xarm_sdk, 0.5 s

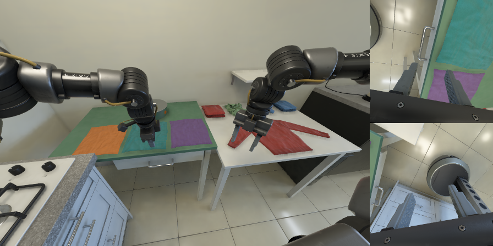R 402 -322 1043, -10 14 -98, -82 -57 0, 61. L 556 22 1002, 26 -3 -96, 96 -10 26, 50. Base. Head -14 37. Camera 133 -22 1397, 77 -20 -60, -25 -97 0
right.set_servo_cartesian([402.2, -322.2, 1043.4, -179.9, 10.0, -55.3])
right.set_gripper_position(473)
left.set_servo_cartesian([555.6, 21.7, 1001.9, 164.7, 0.4, 84.0])
left.set_gripper_position(384)
base.move(0.0, 0.0, 0.0)
head.move(-14.2, 37.3)

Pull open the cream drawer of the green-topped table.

right.set_servo_cartesian([403.6, -322.2, 1042.9, -180.0, 10.1, -55.3])
left.set_servo_cartesian([556.9, 21.7, 1001.1, 164.8, 0.4, 84.0])
base.move(-24.5, 0.0, 0.0)
